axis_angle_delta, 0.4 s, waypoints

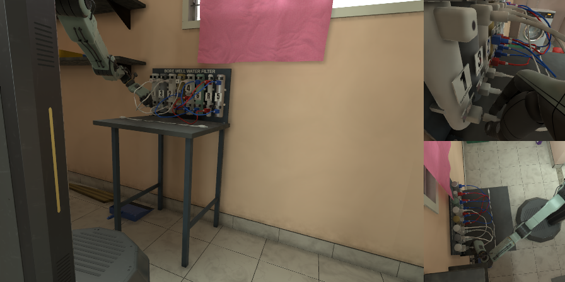R 837 147 802, 51 -6 -86, -26 -96 -8, 4, tips 18 39 148, 21 70 151, 8 54 75, -13 52 67. Base. Camera -565 -648 887, 95 23 -20, 24 -97 5

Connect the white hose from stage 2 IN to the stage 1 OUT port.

position: -1.8 0.2 -0.2; rotation: -0.07 -0.51 0.86 5.4; gripper: 1.0; thumb: 0.2 -0.2 0.0; index: -0.1 0.7 0.0; middle: 0.0 -0.1 0.9; ring: 0.0 -0.3 0.9
base: 0.0 0.0 0.0
